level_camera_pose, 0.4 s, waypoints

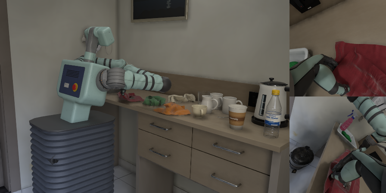R -148 363 1874, -1 100 2, -38 -3 93, 0, tips 12 32 104, 18 40 105, 4 39 106. L -161 382 2081, -9 81 -58, -12 -58 -80, 50, tips 13 -8 104, 18 -70 105, 4 -70 106. Base. Camera 1259, 0 20 98, 100 -2 0
R463591719499600502462497593000t500500500i500500500m500500500 L460596770491581442488442420050t500500500i500500500m500500500 B500500500

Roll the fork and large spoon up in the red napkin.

Rt505526488i497482490m500489494 L460594769490573433490432427050i499500500
